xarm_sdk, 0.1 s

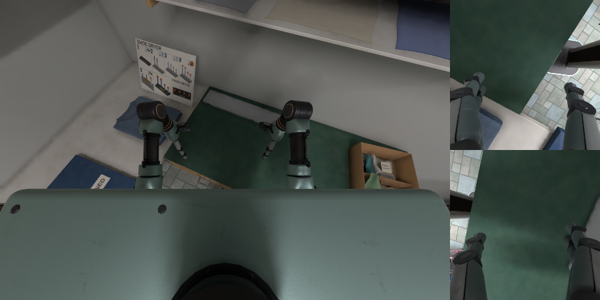R 439 -187 181, 0 25 -97, 100 -8 -2, 126, tips 0 -75 146, 12 74 146, -12 74 147. L 438 188 180, 0 -24 -97, -100 -8 2, 126, tips 0 75 146, 12 -74 147, -12 -74 146. Base. Head 0 66. Camera 113 -2 819, 41 0 -91, 0 -100 0
right.set_servo_cartesian([438.6, -187.3, 181.1, -178.7, -14.3, 85.4])
right.set_gripper_position(850)
right.move_thumb(0.0, -74.9, 145.6)
right.move_index(11.5, 73.7, 146.4)
right.move_middle(-11.5, 73.7, 146.5)
left.set_servo_cartesian([438.2, 188.1, 180.4, 178.9, -14.1, -85.0])
left.set_gripper_position(850)
left.move_thumb(0.0, 75.4, 145.7)
left.move_index(11.5, -74.0, 146.7)
left.move_middle(-11.5, -74.3, 146.4)
base.move(0.0, 0.0, 0.0)
head.move(0.0, 65.8)

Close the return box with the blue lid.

right.set_servo_cartesian([438.3, -186.7, 181.4, -178.8, -14.3, 85.4])
right.move_thumb(0.0, -76.0, 145.2)
right.move_index(11.5, 72.9, 147.1)
right.move_middle(-11.5, 73.9, 146.4)
left.set_servo_cartesian([437.9, 188.7, 180.4, 178.9, -14.1, -85.0])
left.move_thumb(0.0, 76.0, 145.3)
left.move_index(11.5, -73.3, 146.9)
left.move_middle(-11.5, -73.8, 146.4)
base.move(16.6, 21.5, 6.4)
